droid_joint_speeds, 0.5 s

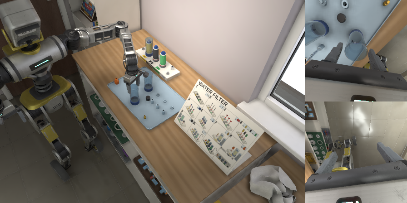R joints -12 112 32 132 -61 89 -129, 288 -283 298, 0 0 -100, 0 -100 0, 110. L joints 69 77 -75 113 -96 87 43, 379 355 133, 0 0 -100, 12 -99 0, 71. Torso joints 452. Base. Camera 1129 -305 1111, -45 50 -74, 74 67 0

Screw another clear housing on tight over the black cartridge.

[0.00, 0.00, 0.00, 0.00, 0.00, 0.00, 0.00, 0.00, -0.06, -0.01, -0.03, -0.02, -0.05, -0.08, 0.00, 0.36, 0.000, 0.000, 0.000, 0.000]
